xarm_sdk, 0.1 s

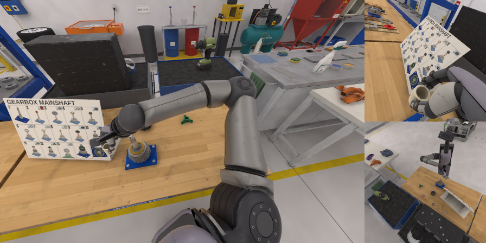R 443 41 209, -8 45 -89, 98 19 0, 23, tips 13 21 104, 20 56 105, 5 58 105, -9 36 47. Base. Head -35 48. Camera 115 -47 585, 55 -38 -74, -58 -82 0
arm.set_servo_cartesian([442.9, 41.0, 208.9, 179.9, -27.4, 100.8])
arm.set_gripper_position(247)
arm.move_thumb(12.9, 21.3, 104.3)
arm.move_index(20.3, 56.4, 105.2)
arm.move_middle(4.9, 58.1, 104.8)
arm.move_ring(-8.5, 36.0, 47.1)
base.move(0.0, 0.0, 0.0)
head.move(-35.1, 48.0)

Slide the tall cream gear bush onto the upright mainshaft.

arm.set_servo_cartesian([456.5, -6.0, 234.7, 180.1, -26.9, 96.3])
arm.set_gripper_position(95)
arm.move_thumb(15.0, 44.6, 96.2)
arm.move_index(18.3, 45.1, 102.1)
arm.move_middle(4.7, 47.6, 101.0)
arm.move_ring(-8.7, 35.3, 47.6)
head.move(-35.0, 47.9)
